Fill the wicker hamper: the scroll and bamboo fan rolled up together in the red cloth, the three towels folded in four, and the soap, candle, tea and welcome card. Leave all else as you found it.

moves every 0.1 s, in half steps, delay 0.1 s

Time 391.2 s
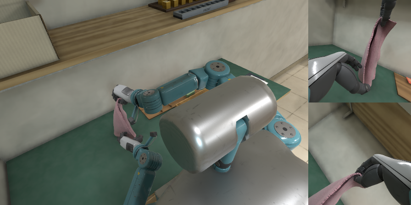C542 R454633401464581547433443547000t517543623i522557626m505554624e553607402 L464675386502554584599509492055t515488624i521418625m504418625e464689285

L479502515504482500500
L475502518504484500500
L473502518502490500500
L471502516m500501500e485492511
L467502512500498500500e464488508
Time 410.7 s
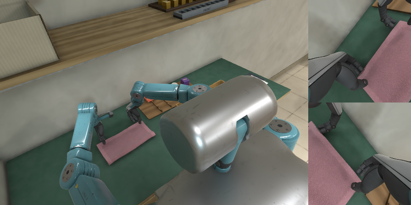C542 R465690423523595478431532565037t515521625i521573626m504573626e539628395 L425690392519590461541456420032t515477624i521429625m504429625e434640319

R498498502504500504500t500494500i500506500m500506500 L496498504t500508500i500492500m500492500
R498500502
hold
R500500500
hold
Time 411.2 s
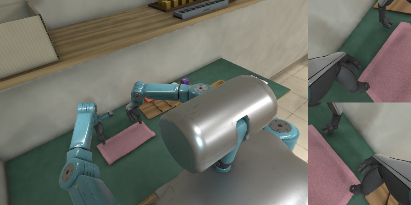C542 R464689423521596480430529566050t515515625i521579626m504579626e540628395 L424689392519591462541458419049t515485624i521421625m504421625e434641319

Lt500501500
R500494500502498502500 L500494500504502502500
R502486500504496504500t501498500i500501500m500501500 L500486500508506503500t500502500i500499500m500499500
R502474498506490506500 L500474498512508505500
R502466496509486509500i500501500 L502468500514512507500t500502500i500497500m500497500
R504464494509482511500t500498500i500502500m500502500 L502466498518516507500
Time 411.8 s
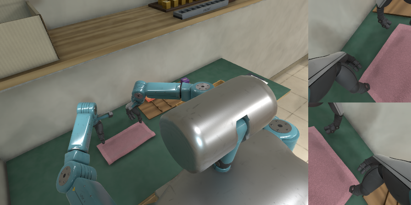C542 R464686423519597484426524563052t515513625i521580625m504580626e545626399 L424685392514594468538465415052t515487624i521420625m504420625e430642315

R507470491509480511500t500498500i500502500 L502466498520518507500t500502500
R507478488507476512500t500497500i500503500m500503500 L502470498520522505500t500503500i500498500m500498500e474502468
R507482486505474512500 L504474498518524503500
R507486480505474510500t500498500i500502500m500502500 L506478498516526503500t501503500i500497500m500497500
R506488476505472510500t500498500i500502500m500502500 L508482497516528501500
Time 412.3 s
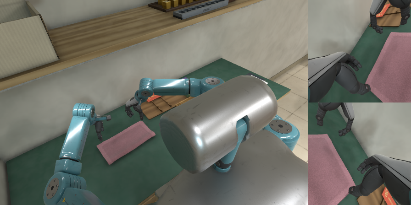C542 R466679421510599494413512548058t515510625i521583625m504583626e555625404 L425678392504598483522482404058t515490624i521417625m504417625e424643307

R506490472503470510500t500498500i500502500m500502500e533498512 L506484498516528501500t500504500i500496500m500496500
R508492469503470510500t500498500i500502500m500502500 L508484497514530501500t500502500i500498500m500498500
R506492468503470508500t500498500i500502500m500502500 L510486497512532501500t500504500i500496500m500496500
R506494468502470506500t500497500i500503500m500503500 L510488499512532499500t500502500i500498500m500498500
R504496468500470506500 L508490499510532499500t500504500i500496500m500496500
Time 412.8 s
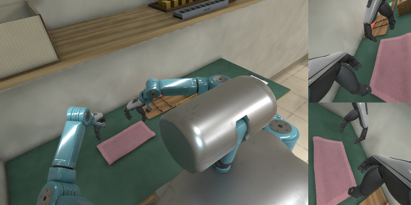C542 R467676413502600499403503522063t515508625i521586626m504586626e562626406 L427674392500600496495496400067t515494624i521412625m504412625e422645302

R504498468500468504500t500497500i500502500m501503500 L510492501506532500500t500502500i500498500m500498500
R502498470500468502500 L510494503502530500500t500504500i500496500m500496500
R500500470500470502500t500498500i500502500m500502500 L510494505502530500500t500502500i500498500m500498500
R498502470498470500500 L512496505500530500500t500504500i500497500m500496500
R496502468498468500500t500498500i500502500m500502500 L514498505500530500500m501498500
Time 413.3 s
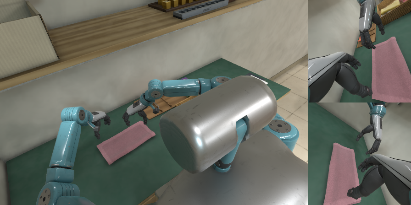C542 R468676405499600500400500494070t515505625i521589626m504589626e563628406 L429672393499600500467500406075t515498624i521408625m504408625e423643304

R494504468500468500500 L517498509500532500500t500504500i500497500m501497500
R492508468500470500500t500498500i500502500m500502500 L517496509500532500500
R490508469500470500500 L519498511500530500500t500503500i500497500m500497500
R490508467500468500500t500498500i500502500 L519498511500530500500
R488510465500468500500m500501500 L521498513500532500500t500503500i500497500m500497500
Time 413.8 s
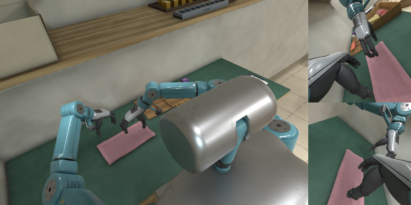C542 R466677397499600500405499468074t515503625i522591626m504592626e560631405 L433671395500600500444500417083t515503624i521404625m504404625e425641309

R488512465500468500500t500498500m500501500e469504488 L521498513500532500500m500497500
R488512469500472498500 L519498513500528500500t500502500i500497500m500497500
R488510475500476500500 L517500511498524500500t500502500
R493510480500482500500 L512500507498518500500
R495506488500488500500 L508500505500512500500
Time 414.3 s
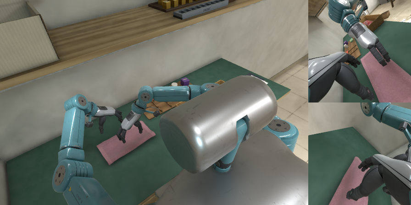C542 R463680388500600500418500443077t515500625i522592626m504593626e551633401 L439671399500600500423500437091t515507624i522400625m504400625e432636319

R497502492 L504500502
hold
R500500500
hold
hold
R498504500
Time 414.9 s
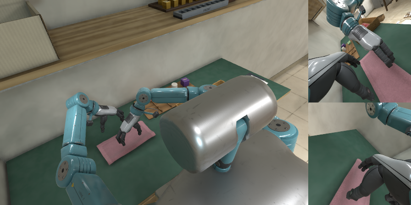C542 R462681387500600500420500440077t515500625i522592626m504593626e551633401 L440671399500600500420500440092t515507624i522400625m504400625e433636320

R498510498
R498518496
R498522496
R498530496
R498534496
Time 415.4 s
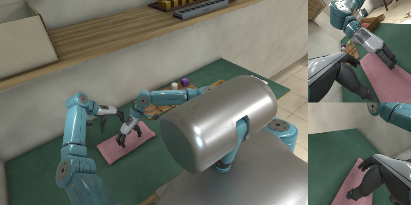C542 R462686386500600500420500440077t515500625i522592626m504593626e550636400 L440671399500600500420500440092t515507624i522400625m504400625e433636320

R498536498
R500536498
R500532500
R500526500
R500518500
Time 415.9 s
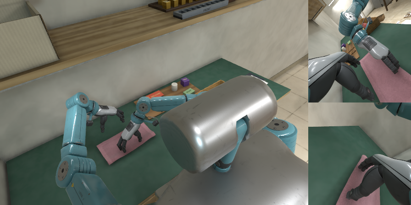C542 R461694386500600500420500440077t515500625i522592626m504593626e549641398 L440671399500600500420500440092t515507624i522400625m504400625e433636320

R500514500
Rm500501500
Ri499501500
Rt500501500
hold
Rt500502500i500499500m500499500
Rt500503500
Rt500509501i500495500m500497500
Rt501515501i500492501m500495500
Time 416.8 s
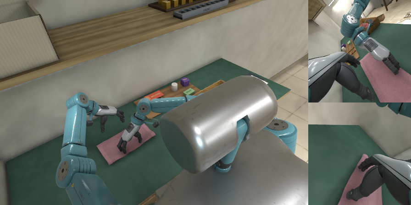C542 R461695386499600500420499440077t515500624i521592626m504592625e549641398 L440671399500600500420500440092t515507624i522400625m504400625e433636320

Ri500492501m500494500
Rt501512500i500493500
Rt501510500i500494500m500494500
Rt500509499i500494499
Rt500510499i500494499m500493499
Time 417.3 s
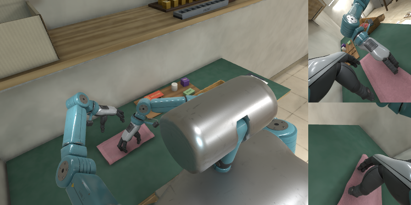C542 R461695386499600500420499440060t515511625i521584626m504588625e549641398 L440671399500600500420500440092t515507624i522400625m504400625e433636320

Rt501510499i500494500m500492500
Rt501509499i500493500m500491500
Rt501507499i500495500
Rt500504499m500494499
Rt500501500i500499500m500496500
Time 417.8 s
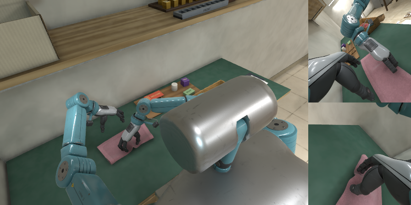C542 R461695386499600500420499440047t515517624i521578626m504581625e549641398 L440671399500600500420500440092t515507624i522400625m504400625e433636320

Rt500497500i500502500m500499500
Rt500495501i500504500m500501501
Rt500495500m500501500
Rt500494500i500504500
Rt500494500i500504500
hold
Rt500497501i500501500m500499501
Rt500500501m500500501
Rt501506500i500496500m500498500
Rt501512498i500493499m500497499
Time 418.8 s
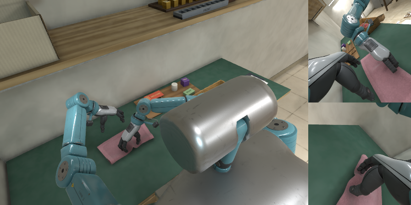C542 R461695386499600500420499440052t515514625i521580625m504581625e549641398 L440671399500600500420500440092t515507624i522400625m504400625e433636320

Rt501514498i500491499m500496499
Rt501513498i500492499m500494499
Rt501510499i500493500m500493500
Rt500508499i500494500m500493500
Ri500495499m500494500
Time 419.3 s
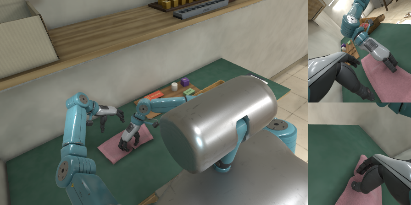C542 R461695385499600500420499440032t516527623i521571625m504577625e549641397 L440671399500600500420500440092t515507624i522400625m504400625e433636320

Ri500496499m500494499
Ri500496500m500494500
Ri500498500
Ri500497500
Rt501507499i500495499m500494499
Ri500495499
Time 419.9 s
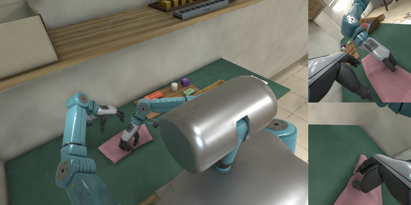C542 R461695385499600500420499440026t515530623i521568625m504574625e549641397 L440671399500600500420500440092t515507624i522400625m504400625e433636320

Rt501507499i500495499m500493499
Rt500505499i500495499
Rt500505499m500494499
Rt500505499i499496499
Ri499496499m501495499
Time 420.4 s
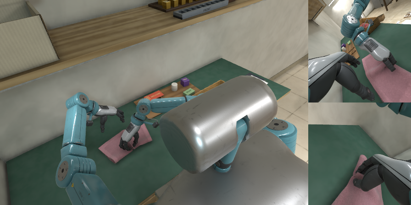C542 R461696385499600500420499440015t516536622i521563624m504568625e549641397 L440671399500600500420500440092t515507624i522400625m504400625e433636320

Rt500505498
Ri500495499m500496499
Rt501505499
Rm500497500
hold
Rt501506499i500495499m500497500
Rt501506498m500496499
Rt501507498i500494499
Rm500496499
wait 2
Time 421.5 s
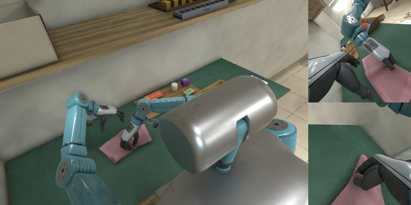C542 R461695385499600500420499440010t516537623i521561625m504563624e549641397 L440671399500600500420500440092t515507624i522400625m504400625e433636320

Ri499494498m500496499
Rt501508498
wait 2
R502500502t501513496i500490497m500495499
R502496502t501514495
R502488502i500489497m500494499
R500478500t501514494
R500470500i499489496m501495498e501478508
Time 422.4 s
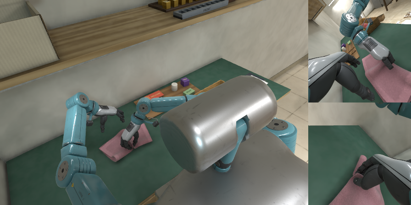C542 R461693386500600500420500440007t516538623i521560625m504560625e550640398 L440671399500600500420500440092t515507624i522400625m504400625e433636320

R500464500t501515494i499489496
R500462500
R500464500
R500468500i500489496
R500474500
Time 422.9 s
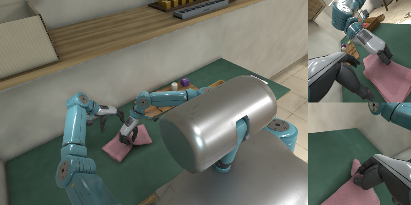C542 R462684386500600500420500440007t516538623i521559625m505560624e550635400 L440671399500600500420500440092t515507624i522400625m504400625e433636320

R500480500
R500486500
hold
hold
hold
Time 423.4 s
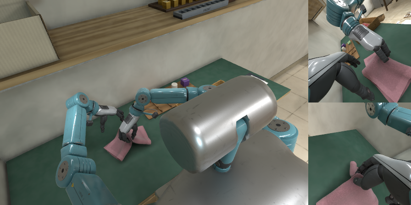C542 R462681386500600500420500440007t516538623i521559625m505560624e550633400 L440671399500600500420500440092t515507624i522400625m504400625e433636320

L506502506500502500500
L515506509500504500500
L523512515500506500500
L529518516500508500500
L529528516500508500500
L527538514
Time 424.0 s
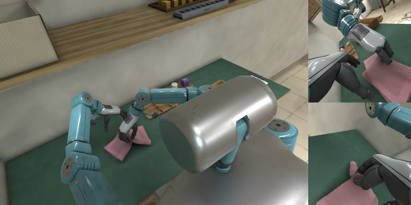C542 R462681386500600500420500440007t516538623i521559625m505560624e550633400 L444673402500600500418500443092t515507624i522400625m504400625e436636323

L521546509
L512550505
L506548504
L502542502
L500530500
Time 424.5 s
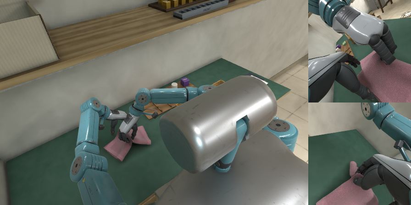C542 R462681386500600500420500440007t516538623i521559625m505560624e550633400 L449686404500600500417500445092t515507624i522400625m504400625e441641325

L500520498
L500510500
hold
hold
hold
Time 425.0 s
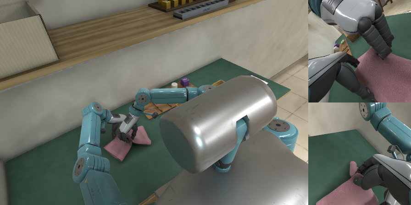C542 R462681386500600500420500440007t516538623i521559625m505560624e550633400 L449690404500600500417500445092t515507624i522400625m504400625e442642325

Lt500498501i499502501
L502500498t500493501i499505501m500502500
L502500496t500495500i500505500m500505500
L502500496t501498500
L502500496i500502499m500505500
Lt500499499i500503500m500505500
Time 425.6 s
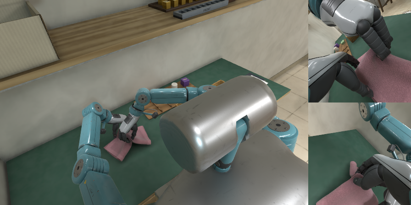C542 R462681386500600500420500440007t516538623i521559625m505560624e550633400 L449689404500600500417500445082t515503625i521405625m504405625e441643324

L502500498t500498499i500504500
L502500498m500503500
L502500498t500497500
Lt500498500i500501500
Lt500493501i500505501m500503500
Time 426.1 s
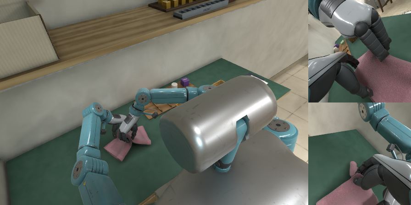C542 R462681386500600500420500440007t516538623i521559625m505560624e550633400 L450690403500600500417500445075t515500624i521409625m504409625e440643323

Lt500499500i500501500m499500500
Lt500495500i500503500m500502500
Lt500498500i500500499m500501500
Lt500497500i500501500m500503500
Lt500500499i500499500m500501500
Lt500498500i500503500m500501500
Lt500492500i500507500m500503500
Lt500499500i500499500m500501500
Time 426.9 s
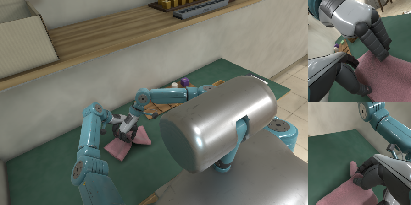C542 R462681386500600500420500440007t516538623i521559625m505560624e550633400 L450689403500600500417500445062t516492625i521415625m504413626e440643323

Lt500493500i500502500m500503500
Lt499500500m500503500
Lt500497500i500504500m500501500
Li500501500m500502500
Lt500498500i500501500
Lt500492499i500505499m500504499
Lt501486498i500510499m500506499
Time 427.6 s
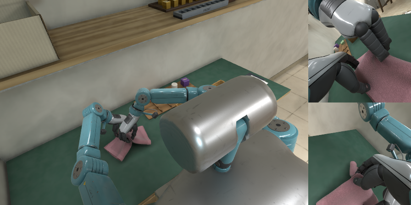C542 R462681386500600500420500440007t516538623i521559625m505560624e550633400 L450689403500600500417500445055t515487625i521418626m504417626e440643323

Lt501484498i500511499m500507499
Lt501487498i500509499m500507499
Lt500493499i500506499m500506499
Lt499499500i500503500m500504500
Lt499502501i500501501
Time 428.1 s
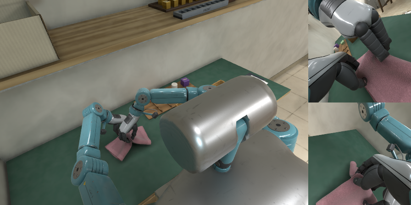C542 R462681386500600500420500440007t516538623i521559625m505560624e550633400 L450689403500600500417500445025t516469622i521431624m504427624e440643323

Lt499504501i500499501
Lt499507502i500497501m500500501
Lm500501501
Lt500502501i500501501
Lt500497500i500502500m499500500
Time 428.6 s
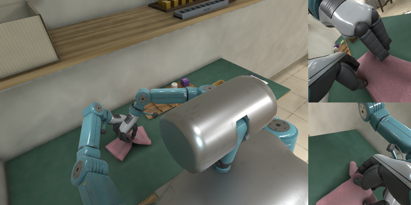C542 R462681386500600500420500440007t516538623i521559625m505560624e550633400 L450689403500600500417500445032t515476624i521429626m504429625e440643323

Lt501490498i500506499m500502499
Lt501485497i500509498m500505499
Lt501487497i500508498
Lt501490497i500507498m500504499
Lt501492498i500506499m500504500
